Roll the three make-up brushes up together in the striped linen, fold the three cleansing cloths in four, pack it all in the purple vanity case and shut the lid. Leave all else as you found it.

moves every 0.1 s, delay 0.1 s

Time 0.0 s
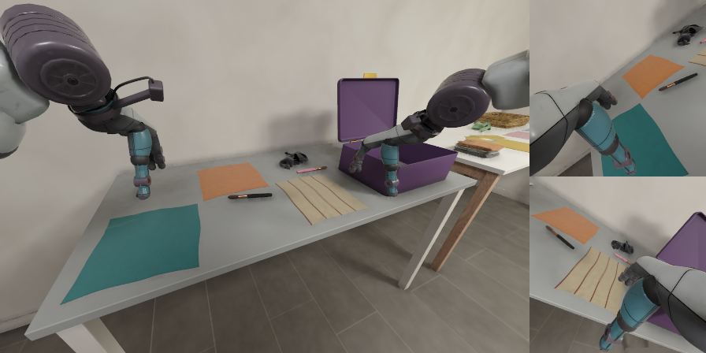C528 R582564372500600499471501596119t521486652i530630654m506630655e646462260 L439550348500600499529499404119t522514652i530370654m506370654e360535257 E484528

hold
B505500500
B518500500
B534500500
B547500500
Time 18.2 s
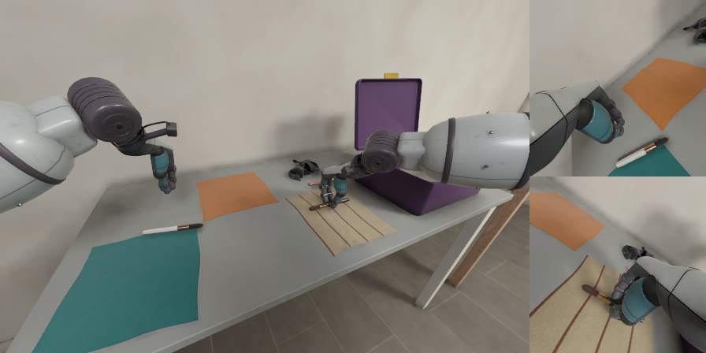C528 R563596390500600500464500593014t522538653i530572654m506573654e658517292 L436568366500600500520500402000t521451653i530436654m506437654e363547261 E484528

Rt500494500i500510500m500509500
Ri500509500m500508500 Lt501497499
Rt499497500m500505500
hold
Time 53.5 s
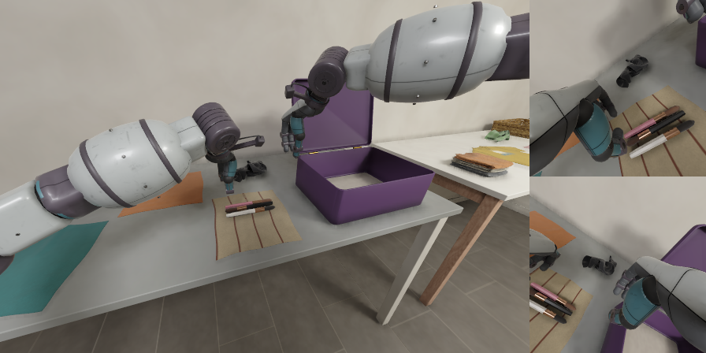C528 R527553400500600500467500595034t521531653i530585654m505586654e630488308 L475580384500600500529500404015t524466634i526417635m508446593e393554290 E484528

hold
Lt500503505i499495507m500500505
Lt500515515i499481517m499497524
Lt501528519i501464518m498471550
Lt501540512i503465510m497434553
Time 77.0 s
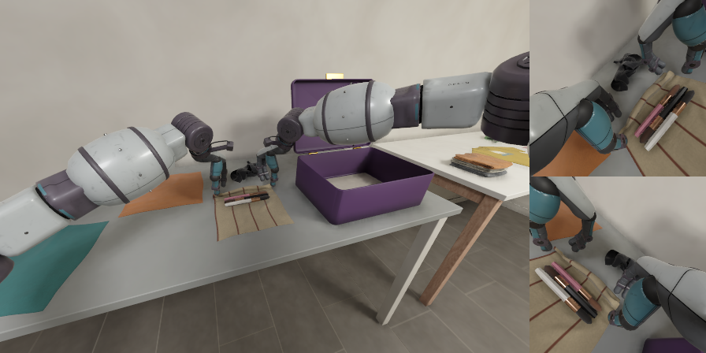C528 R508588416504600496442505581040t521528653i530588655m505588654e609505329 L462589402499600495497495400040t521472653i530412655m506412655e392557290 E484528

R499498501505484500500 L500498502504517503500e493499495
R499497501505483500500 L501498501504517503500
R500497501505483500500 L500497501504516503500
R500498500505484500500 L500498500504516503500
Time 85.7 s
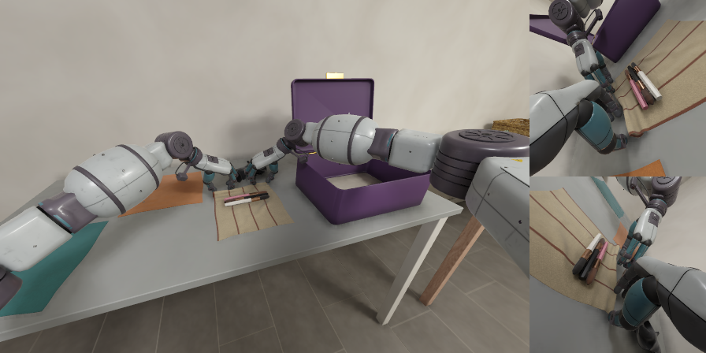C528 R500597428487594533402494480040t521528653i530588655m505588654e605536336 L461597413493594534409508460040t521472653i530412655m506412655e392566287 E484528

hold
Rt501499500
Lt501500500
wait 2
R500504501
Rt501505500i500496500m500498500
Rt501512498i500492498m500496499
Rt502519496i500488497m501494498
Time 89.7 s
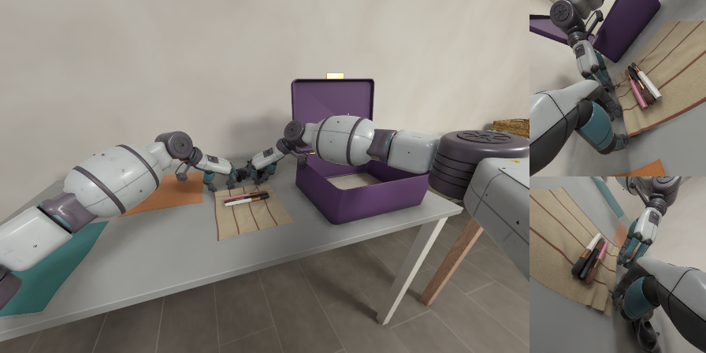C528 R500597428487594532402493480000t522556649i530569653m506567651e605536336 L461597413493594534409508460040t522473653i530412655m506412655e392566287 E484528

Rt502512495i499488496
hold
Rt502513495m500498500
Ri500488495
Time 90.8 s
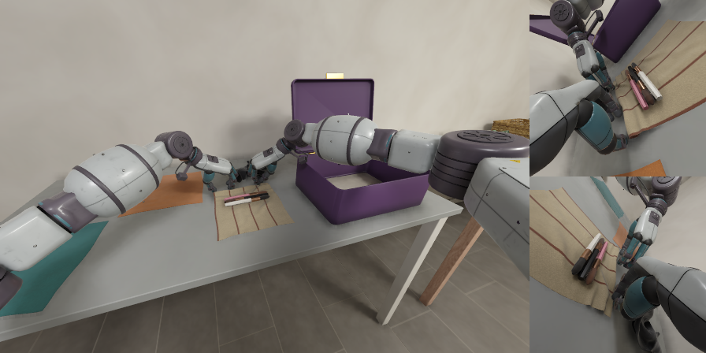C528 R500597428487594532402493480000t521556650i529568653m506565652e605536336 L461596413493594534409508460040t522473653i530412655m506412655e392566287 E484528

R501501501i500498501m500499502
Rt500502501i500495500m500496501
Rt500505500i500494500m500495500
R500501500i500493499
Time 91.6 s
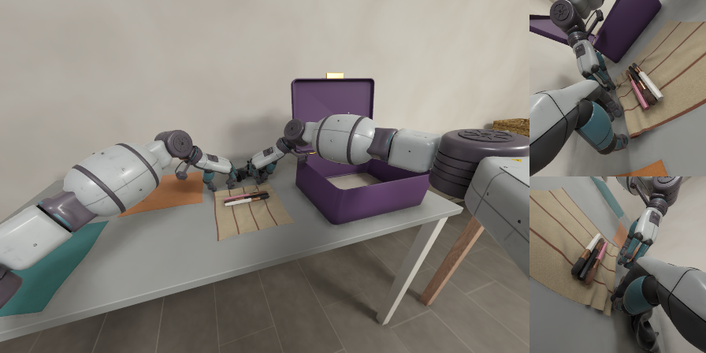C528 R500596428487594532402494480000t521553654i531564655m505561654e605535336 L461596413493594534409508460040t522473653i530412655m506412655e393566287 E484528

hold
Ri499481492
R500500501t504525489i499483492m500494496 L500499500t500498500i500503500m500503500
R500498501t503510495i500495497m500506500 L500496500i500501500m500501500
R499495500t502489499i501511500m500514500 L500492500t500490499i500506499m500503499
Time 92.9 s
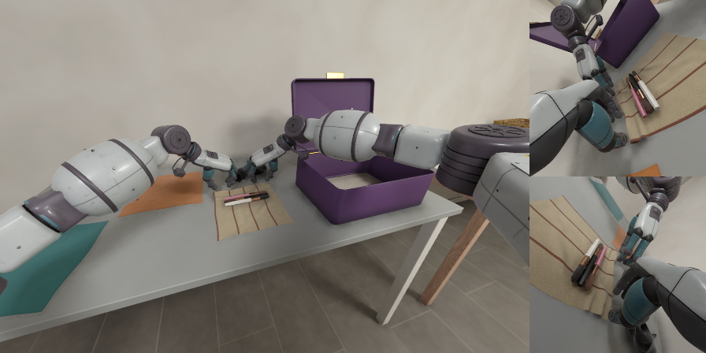C528 R500593425487594533402494480034t521531654i530585655m506586654e607533335 L463591407493594535409508460034t522470654i530415654m506415655e389565285 E484528

R501502496 L502503492
R501504498 L501505496
R500505499 L500507499
R500506500 L500509499
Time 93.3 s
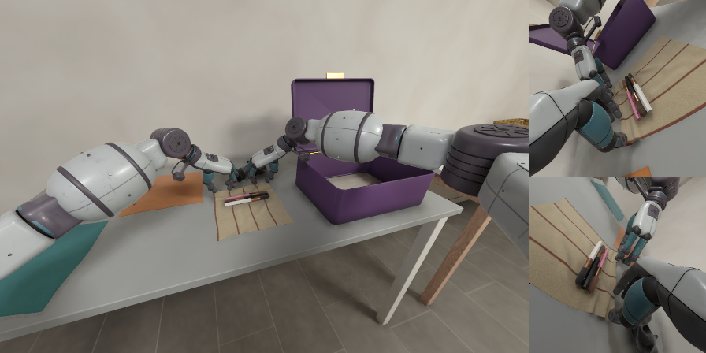C528 R500594423487594532402494480034t521531654i530585655m506586654e609533334 L464592404493594534409508460034t522470654i530415654m506415654e387566283 E484528

R500506500 L500509500
R500505500 L500507500e499500499
hold
hold
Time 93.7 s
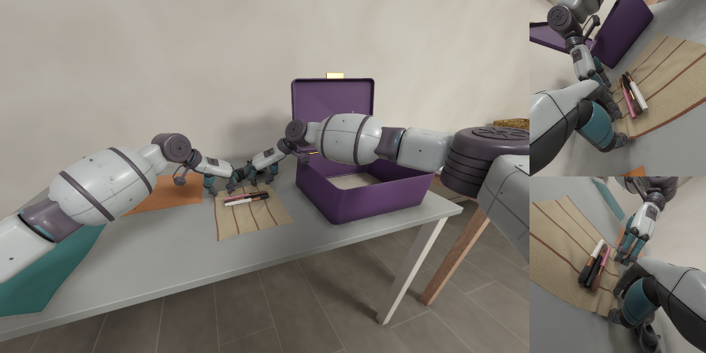C528 R500596423487594532402494480034t521531654i530585655m506586654e609534334 L464595404493594534409508460034t522470654i530415654m506415654e387568283 E484528

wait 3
R500501500 L500501500
R500502500 L500502500
R500503500 L500503500
R500503500 L500503500
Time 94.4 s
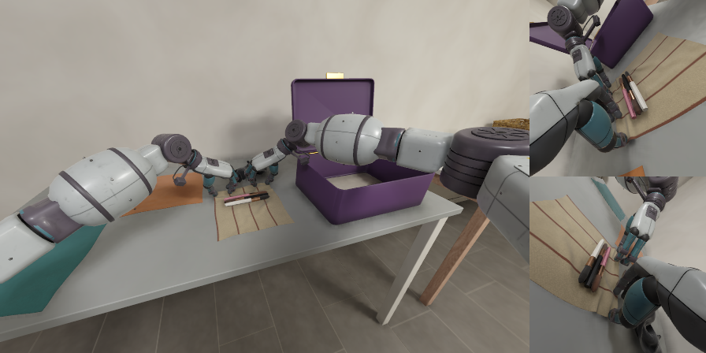C528 R500596423487594532402494480034t521531654i530585655m506586654e609534334 L464596404493594534409508460034t522470654i530415654m506415654e387567283 E484528

R500502500 L500503500
R500500500 L500499500
hold
hold
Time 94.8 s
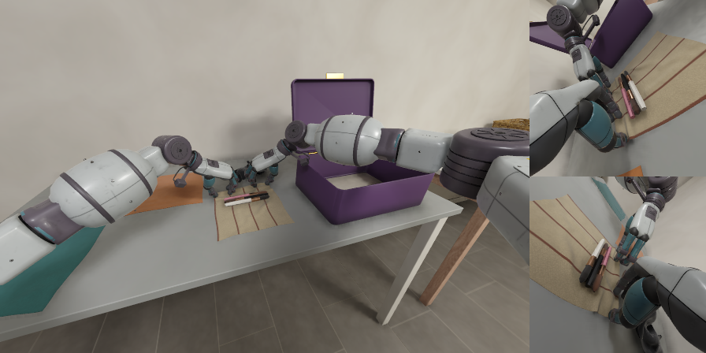C528 R500597423487594532402494480034t521531654i530585655m506586654e609534334 L464597404493594534409508460034t522470654i530415654m506415654e387568283 E484528

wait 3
L500501500
R500501501 L500502501
R500503501 L500503501
R500504501 L500503501
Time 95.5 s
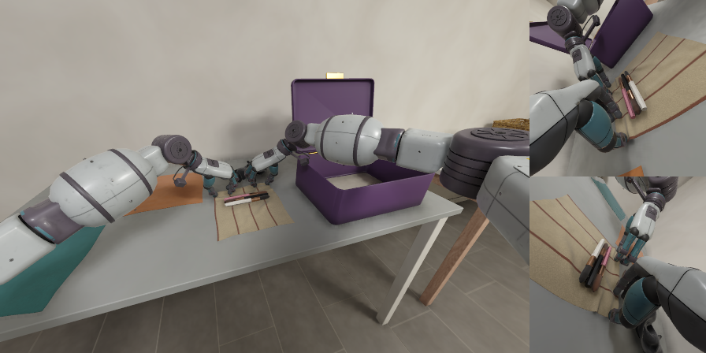C528 R500597423487594532402494480034t521531654i530585655m506586654e609534334 L464596404493594534409508460034t522470654i530415654m506415654e387568283 E484528

R500504501 L500503501
L500504502
hold
Rt501499499 Lt500499499
hold
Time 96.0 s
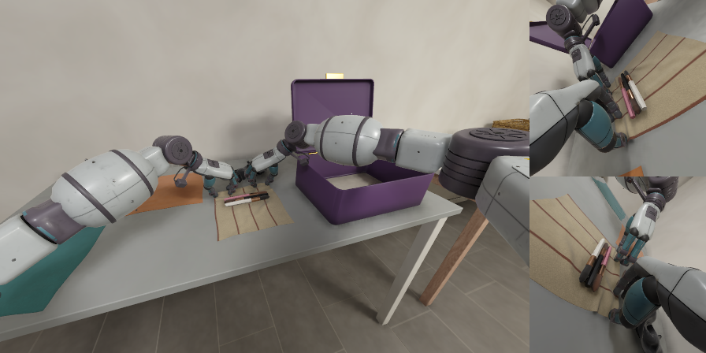C528 R500597423488594533402494480033t521531653i530585655m506586654e608535335 L464597404493594534409508460034t521470654i530415654m506415654e387568283 E484528

hold
R500504501t501502500i500499500m500498500 Lt500498500i500502500m500502500
Rt501504500i500496499 Lt501495500i500503500m500501500
Rt502513498i500491498m500496499 L500504501t502486497i500508498m500504499
Rt502521495i500486496m500494498 Lt503478494i500513496m500507498
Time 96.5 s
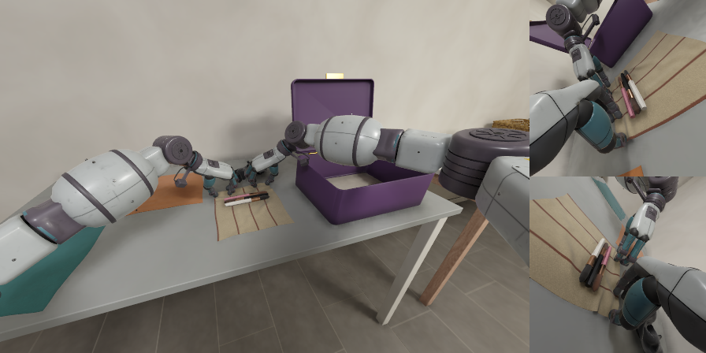C528 R500597423487594533402494480032t521531653i530584655m506584654e608535335 L464597404493594534409508460032t521468653i530417654m506416654e387568283 E484528

R499504501t502517496 Lt502483495i500510497
Rt501507498i500495499 L500502501t501494499i500504500m500503500
Rt500496502i500501502m500499501 L500502501t499504503i500498502
R501503501t499492503i500503502m500500501 Lt499508503i500496502m500499501
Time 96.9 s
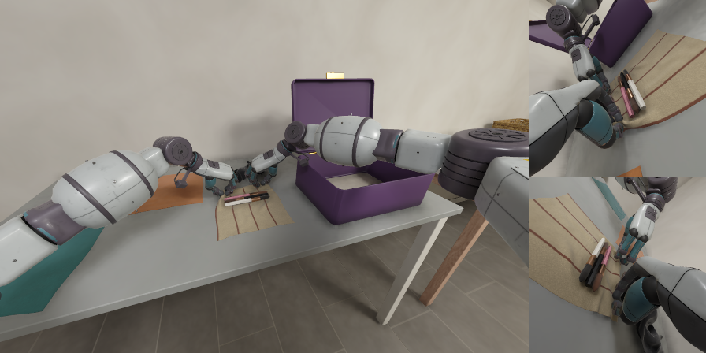C528 R500597423487594532402494480005t523550649i530571651m506579652e608535334 L464598404493594534409508460004t523449648i530428651m506422652e388569283 E484528

Rt499492503i500504502 L499503501t499507503i500496502m500500501
Rm500499501 Lt499505502
Rt500496502 L500504502t500505502i500496502
R500505501 Li500497501m500501500
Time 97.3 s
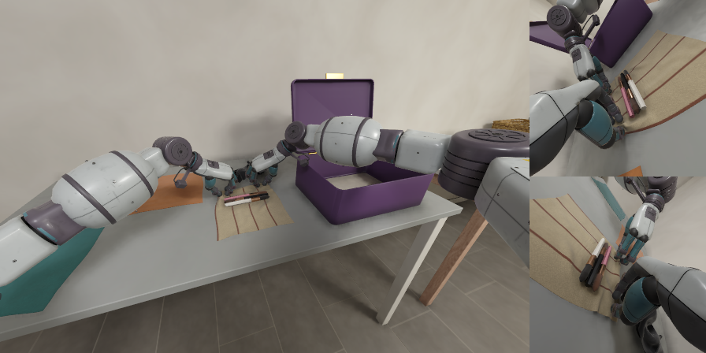C528 R500597423487594532402494480012t522543651i530572653m506578654e608535335 L464598405493594535409508460011t522456651i530427653m506422654e387569283 E484528

Lt500504501
R500505502t500495501i500504501m500501500 Lt500505501i500497501m500499500
Rt500493501i500506501m500503500 L499504501t500507501i500495501m500497500
Ri500507501m500504500 Lt500509501i500494501
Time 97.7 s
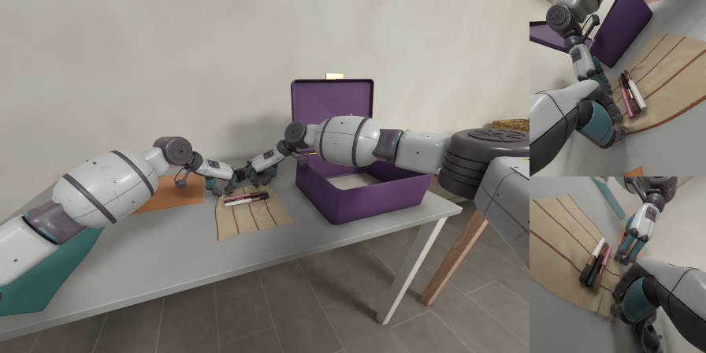C528 R500597423487594533402494480014t521542652i530575653m506578654e608535335 L464597405493594535409508460013t521457652i530425654m506422654e388569283 E484528

Rt500493501i500507501 Li500494501m500498501
R501505501t500493501i500506501m500501500 Lt500508502i500495501
Rt500497501i500504501 Lt501503502i500499501m500501501
Rt501502500i500499500m500499500 Lt501499501i500502500m500501500
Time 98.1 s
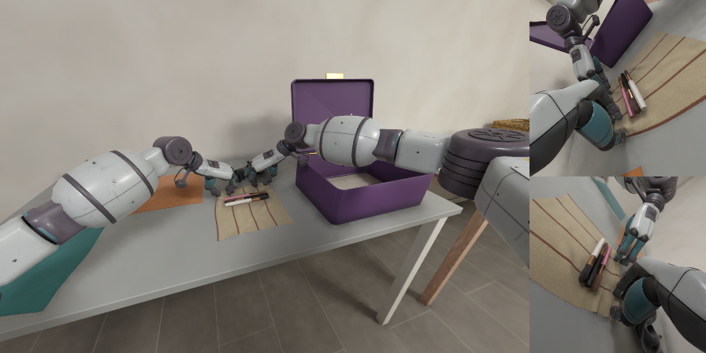C528 R500597423487594533402494480022t521538652i529580654m506581654e608535335 L464597405493594535409508460022t521462652i529419655m506419655e388569283 E484528

Rt502508499i500495499m500497499 Lt501493499i500507499m500503499
Rt502513497i500492498m500495499 Lt502492498i500507498m500504498
Rt502516495i500489497m500495498 Lt502491498i500506499
Rt502515495i500489497m500495498 Li500505499
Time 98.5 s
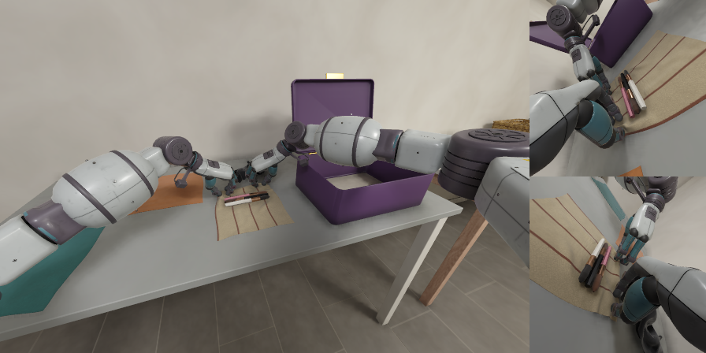C528 R500597423487594533402493480009t522547651i529576653m506578653e608535335 L464597405493594535409508460012t522456652i529424654m506423654e388569283 E484528

Rt501512495i500490497m500495498 Lt501493498i500507498m500503499
Rt501509497i500492498 Lt501488496i500511496m500505499
Rt501507498m500497500 Lt501491497i500509497
R501504502t501505498 Lt500495499i500505499
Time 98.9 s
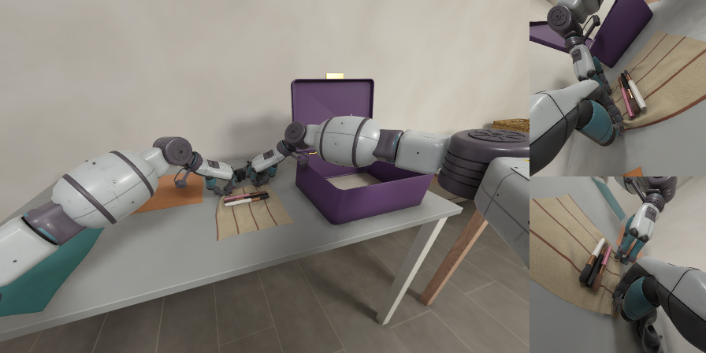C528 R500597423487594532402493480000t523556648i529570652m506572651e608535335 L464598405494594535409509460000t523448650i529429652m506427652e388569283 E484528

R501505502t501507498i500492498m500498500 L499504501t501491497i500509498m500503500
Rt501506498
Rt501509497i500491497m501497500 Lt501487495i500512496m500504499
R501505501t502511496i500490497m501497500 Lt501486495m500504499
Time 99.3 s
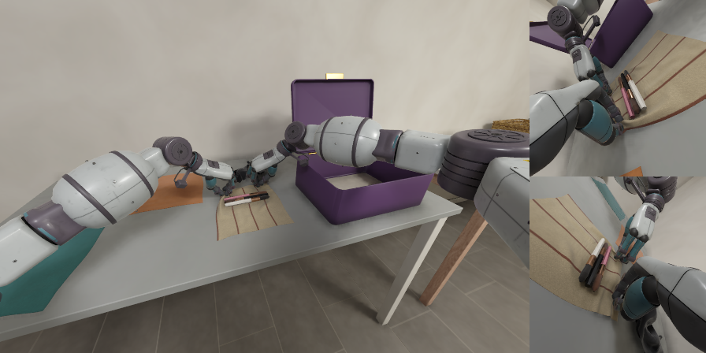C528 R500597424487594532402493480000t522556649i529570652m506570652e608535335 L464597405494594535409509460000t522448650i529430653m506430652e388569283 E484528

R500502501500500500500 L500501501500500500500t501487495
Ri500489496m500498499 Li500512496
R500502501t502512496i500489496m500498499 L500502501t502487495i500513496
Lm500501500
Ri499488496m500498500 Lt502486495i499513495
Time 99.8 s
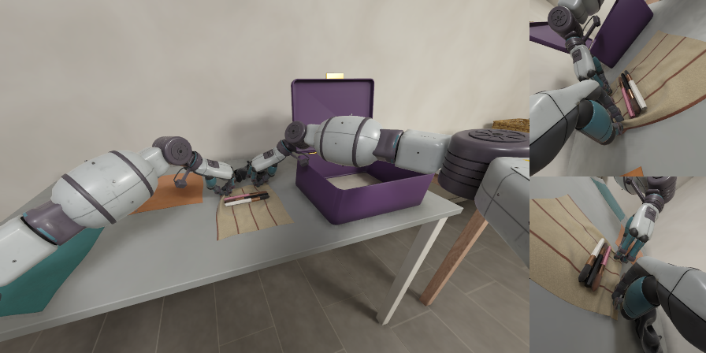C528 R500597423487594532402493480000t522557649i530570653m506567651e608535334 L464597405494594535409509460000t522447650i530430654m506434651e387569283 E484528

Rt499486504i500503502m499506503 Li499513495m500501500
R500497501t499482504i500507502m499510503 Lt502484494i499515495m500502500
R500491501t499481503i500511501m500512502 Lt502483493i499515494
R499490500497503500500t500485501i500513500m500511501 Li499516494m500502499
R499494500495506501500t500487500i500511500m500511500 Lm501502499
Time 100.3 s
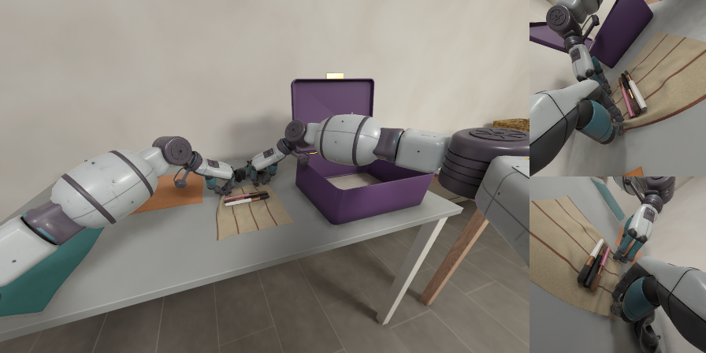C528 R500595423487594532402493480014t521541653i530576655m506576654e608534334 L464597404494594535409509460000t522447651i530430654m506435652e387569283 E484528

R499498501493508501500t500489500i500509500m500510500 Lt503482493
R500499501493508501500
R499499501493508501500i500503500
R499499501493508501500 Lm500503499
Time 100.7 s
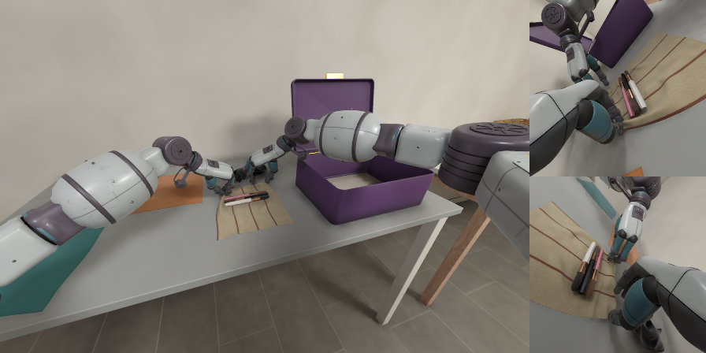C528 R500593423489596525401491490040t521528653i530588654m506589654e607532335 L464597404494594535409509460000t521447651i529430654m506435652e387569283 E484528

R500499501493508501500
R500500501493508501500
R500501501493508501500 Li500517494
R499501501493508501500
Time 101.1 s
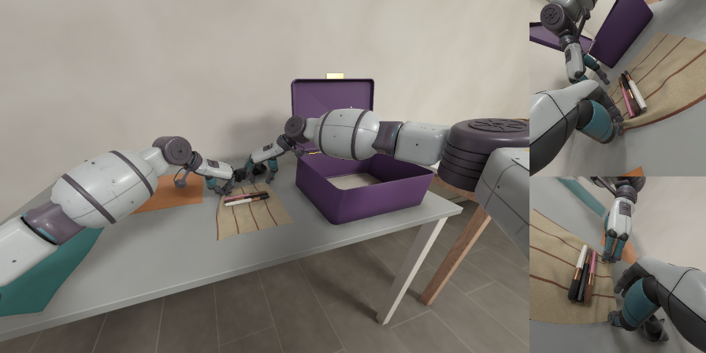C528 R500593423490598516401489503042t521527653i530589655m506589654e606530335 L464597404494594535409509460000t521447651i529430654m506435652e388569283 E484528

R500500501492508501500 Li500517493
R500500501493508501500 Lt503481492m500503498
R500500502494508500500
R500501501495506500500
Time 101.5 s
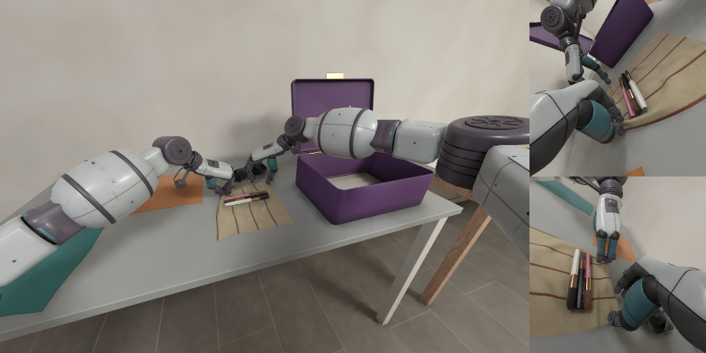C528 R500593423490599507402489516042t521527653i530589655m506589654e605529335 L464597405494594535409509460000t522447651i530431654m506435652e388569283 E484528

R500505501497504500500
R500511500
R500509500
R500504500
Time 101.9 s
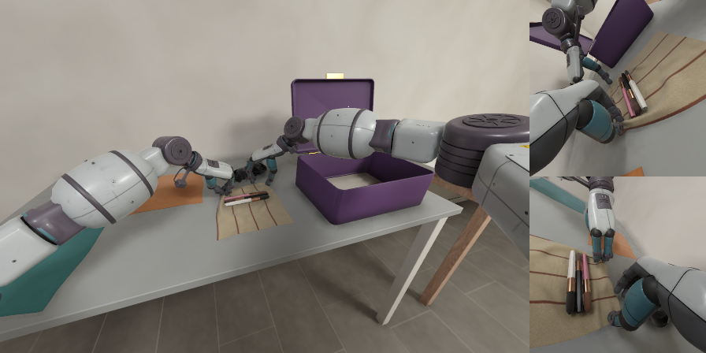C528 R500595423491600503403490523042t521527653i530589655m506589654e604529335 L464597405494593535409509460000t522447651i530430654m506436651e388569283 E484528

hold
hold
R500501501
R500502501
R500503500
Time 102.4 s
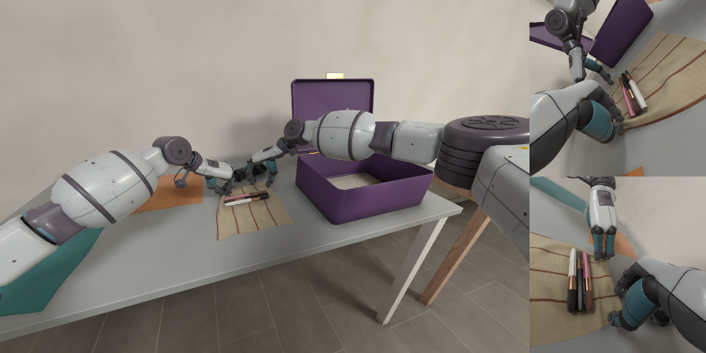C528 R500596423491600503403490523042t521527653i530589655m506589654e604530335 L464597405494593535409509460000t522447651i530430654m506436651e388569283 E484528

R500503500
R500500500 L500500500500500500500
hold
hold
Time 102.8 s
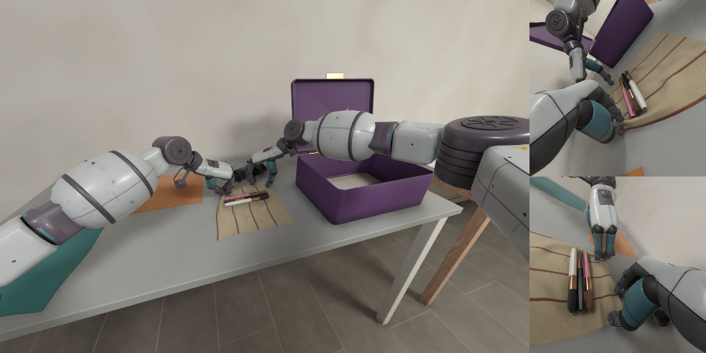C528 R500596423491600503403490523042t521527653i530589655m506589654e604530335 L464597405494593535409509460000t522447651i530430654m506436651e387569283 E484528

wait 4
R500502500 Lt502484494i499515494m500501500
R500503500 Lt501491497i499510496m500499501
R500505501 Lt500495499i499508498m500498502
Lm500498501
L500501501
Lt501493498i500509497m500501500
R499505500 Lm500501500
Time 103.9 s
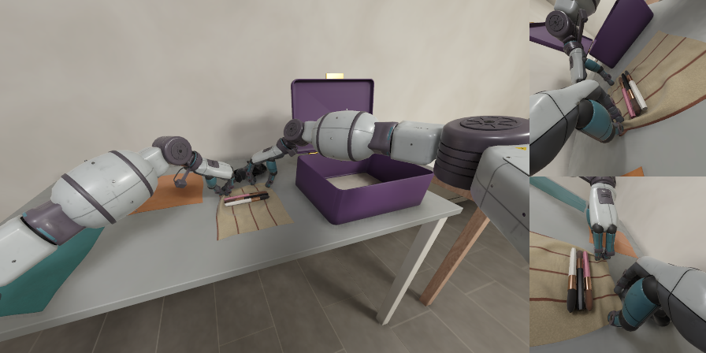C528 R500596423491600503403491523042t521527653i530589655m506589654e604530336 L464597405494593535409509460000t521448652i530430655m506434653e388569283 E484528

hold
Li499509497
Rt500501500
R500506500t500502500i500499500
Rt501508499i500495499m500498499
R500505501t501514498i500491499m500496499
Rt502518497i500490498m500494499
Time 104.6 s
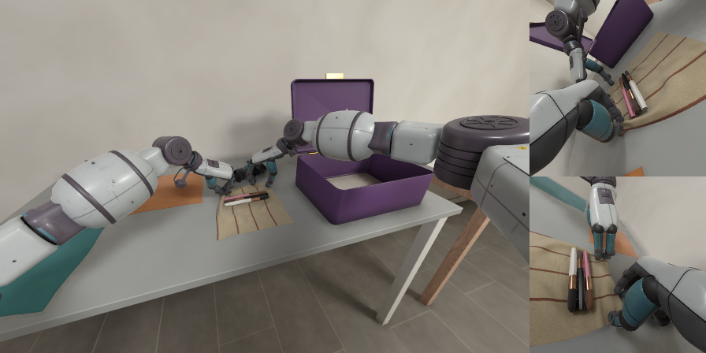C528 R500597423491600503403491523037t521529653i530586654m506588654e604530336 L464597405494593535409509460000t521447652i530430655m506435653e387569283 E484528

Rt502521495i500488497m500492499 Li500510497
R500500500500500500500t501514497m500493499
Rt500509498i500494499m500494499
Rt500505499i500496500m500496499 Lt501492497m500501500
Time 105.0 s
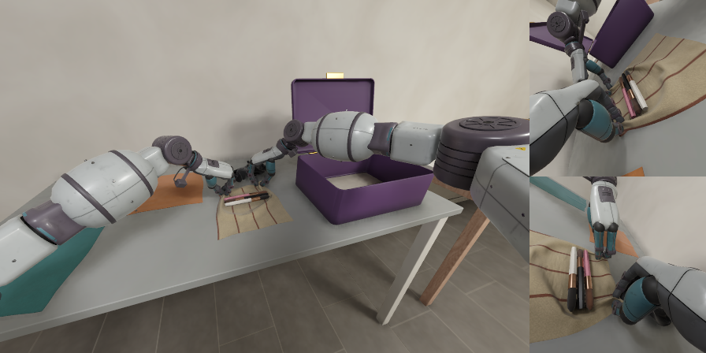C528 R500597423491600503403491523005t523551649i530573651m506580653e604530335 L464597405494593535409509460000t521448652i530431655m506435653e388569283 E484528

Rt500504499i500495500m500496500
Rt500504499i500495499m500496500
Rm500496500 Lt501491497i499510496
Rt500500501i500498500m500498500 Lt502488496i499512495m500501499
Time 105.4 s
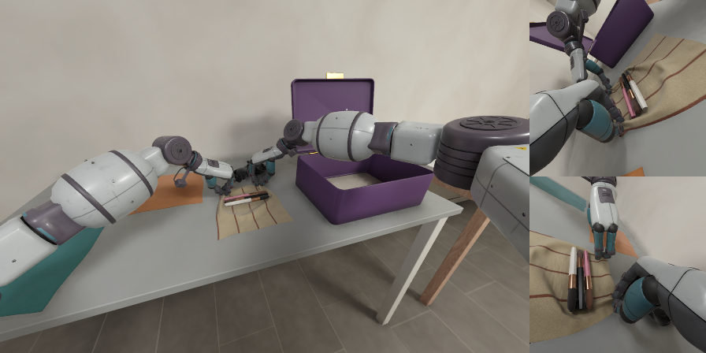C528 R500597423491600503403491523000t523552649i530571652m506575652e604530336 L464597405494593535409509460000t521448652i530431655m506436653e388569283 E484528

Rt499496502i500500501m500501501 Lt502486495i499513495m500502499
Rt499495502i500501501 Lt502486495
Rt499494502i500502501m500501501 Lt502486495
Rt500495502i500502501 Lt502484494i499515494m500502499
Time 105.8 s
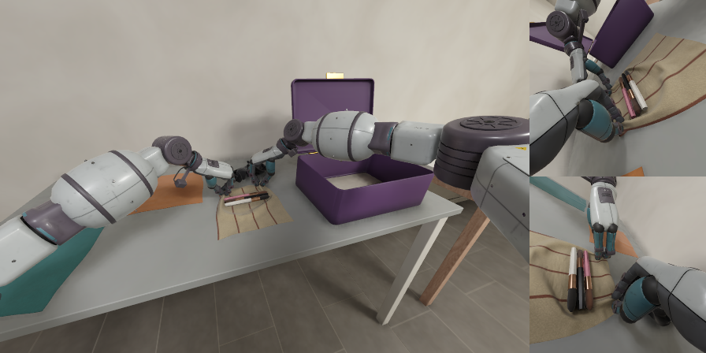C528 R500597423491600503403491523004t522549651i530571653m506575653e604530336 L464597405494593535409509460000t521447652i530431655m506437652e387569283 E484528

Ri500502501m500500501 Lt503482493i499516493
Rt500497501 Lt503481492i499517493m500503499
Lt503480492i499518493
Rt500501500i500499500m500499500
R500502501t501509498i500494499m500497499 Lt503480492
Rt502517494i499489496m500494497 Lt504479491i500520492m500502499
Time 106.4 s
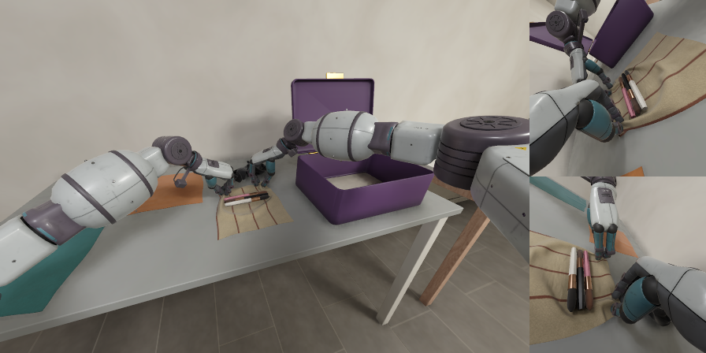C528 R500597423491600503403491523008t522545652i530573654m506574654e604530336 L464597405494593535409509460000t521447652i529430655m506439652e388569283 E484528

R499502500t502521492i499486495m500492497
R499502500 Lt503482493i500518493m500501499
R500502500
R500502500t502516494i500488495m500497499 Lt503481492
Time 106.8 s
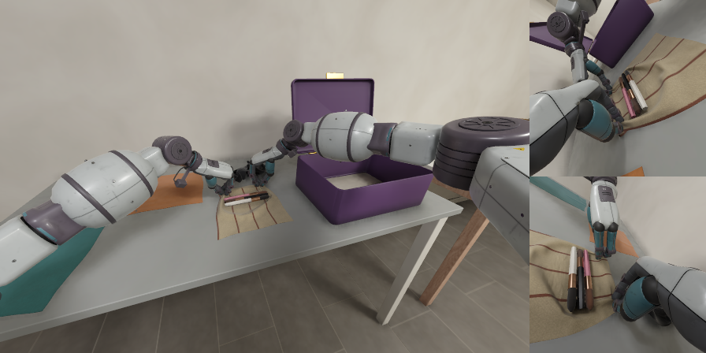C528 R500598423491600503403491523000t522553650i529569653m506568652e604530336 L464597405494593535409509460000t521447652i529430655m506439651e388569283 E484528

R500503500i500487495
Lt503480492i500519493
Rt503515494m501497499 Li500519492m501502499
Rt503515494i499486495
Lt503479491i498520492
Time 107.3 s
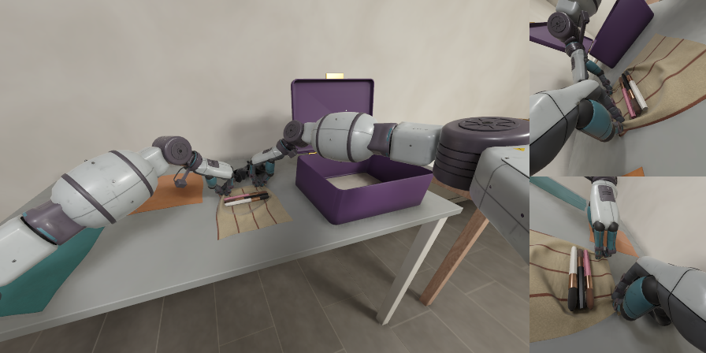C528 R500598423491600503403491523000t522554650i530569653m506567652e604530336 L464597405494593535409509460000t521446652i531431655m506439651e387569283 E484528

Rt503516494m500497499
hold
Ri500486494m500497499
Rt503517493i500485494m500496499
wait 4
R500500500 L500499500
R500497500 L500497500
R500493500 L500494500
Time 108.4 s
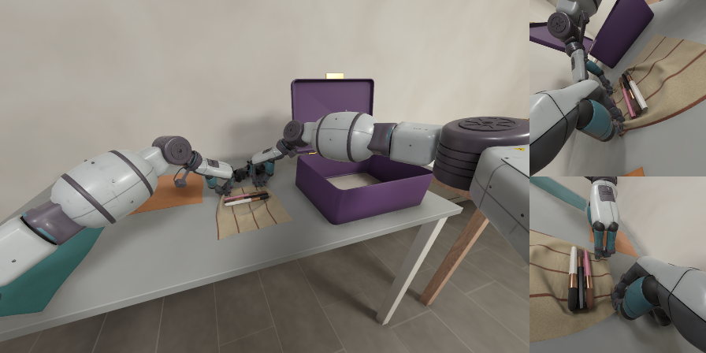C528 R500598423491600503403491523000t522554650i531568654m506566652e604530336 L464597405494593535409509460000t521446652i531431656m507439651e387569283 E484528

R500489499 L500492499t502485494i498515494m500501500
R500488498 L501491498t501492497i498511496m499498501
R501489498 L501492498i498510496
R501491497 L501493497
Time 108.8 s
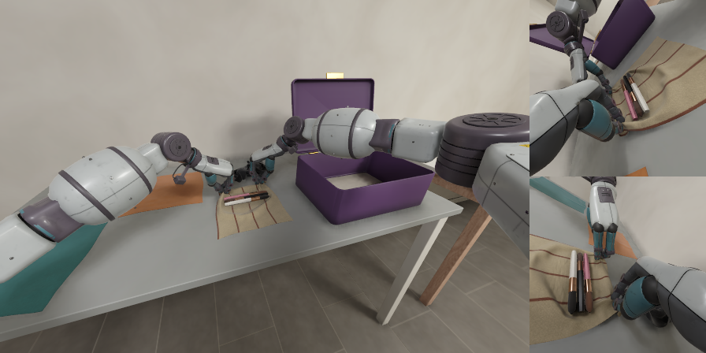C528 R500594423491600503403491523000t522554650i531568654m506566652e604528335 L464594404494593535409509460000t521446652i531431656m506438652e387567283 E484528

R501491496 L501493496
R501491495 L501494495
R502491495 L501495495
R502494496 L501496496
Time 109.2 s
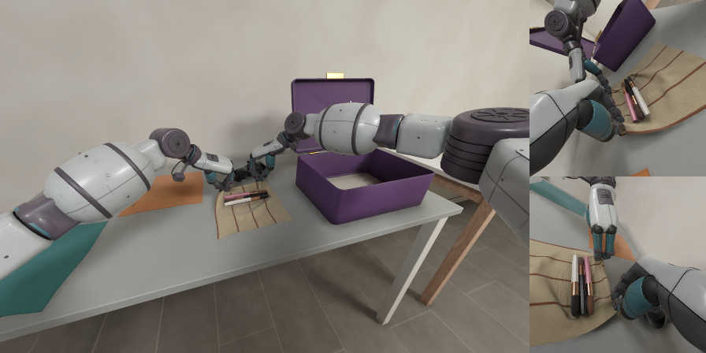C528 R500590421491600503403491523000t522554650i531568654m506566652e606526334 L465591403494593535409509460000t521446652i530431655m506437652e386566283 E484528

R501496497 L501497497
hold
hold
hold
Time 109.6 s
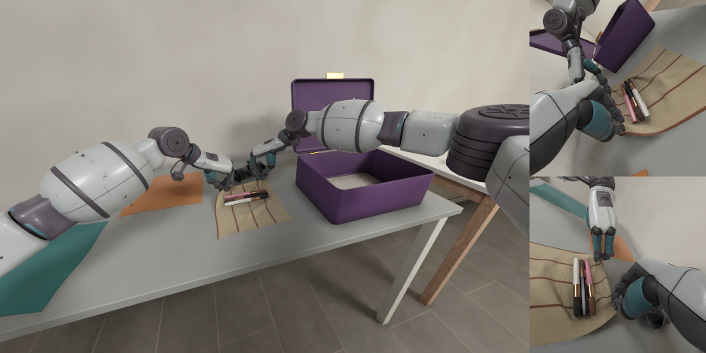C528 R501588420491600503403491523000t522554650i531568654m506566652e607525334 L465590401494593535409509460000t521446652i530431655m506437652e386566282 E484528

hold
R501498497502500501500 L501499499501500500500
R502496493504500501500 L501498497503500501500
R503493489506500501500 L501498494505500502500
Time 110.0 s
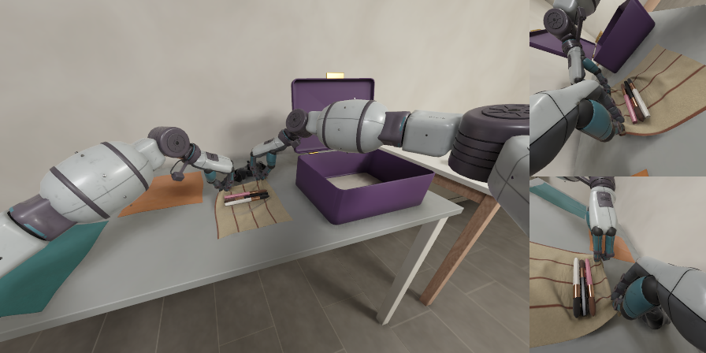C528 R501587419490599505403490523000t522554650i531568654m506566652e608524333 L465589401494593536409509460000t521446652i530431655m506437652e386566282 E484528

R503492487508500502500 L501497493506500502500
R503495486509499503500 L501499493507500502500
R504498487508498503500 L501500494507500502500
R504500488508497502500 L502501494506500501500
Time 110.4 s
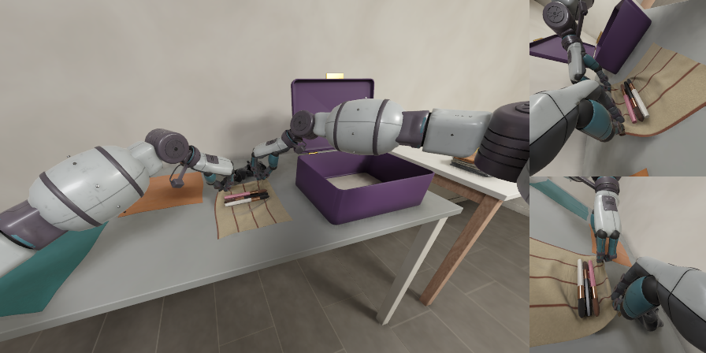C528 R502585414487598516403484521000t522554650i531568654m506566652e617523329 L465588399491589545408510461000t521446652i530431655m506437652e382567279 E484528

R503500488508496501500 L502501493506500501500e491502491
R503501488508495501500 L501501493507500502500
R503501488507495501500 L501501493507500502500
R504501489507495501500 L502501493506500502500
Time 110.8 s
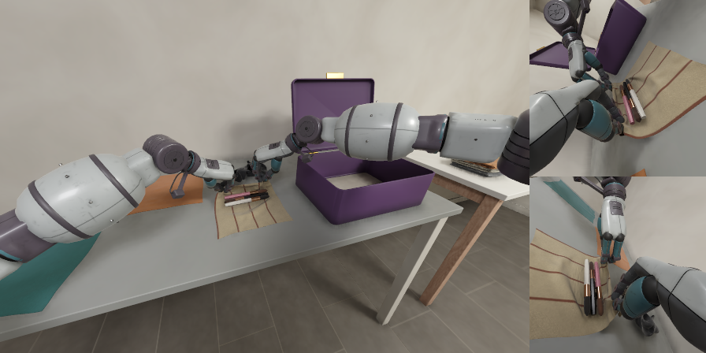C528 R504585410484595527403480513000t522555650i531568654m506566652e624523325 L466588396489584553408511462000t521446652i530431655m506437652e379568275 E484528

R504501489508495501500 L502502493506500502500
R504503489508495501500 L501503493506500502500
R503505489508495501500 L501504493507501502500
R503506490508496501500 L501504493507500502500
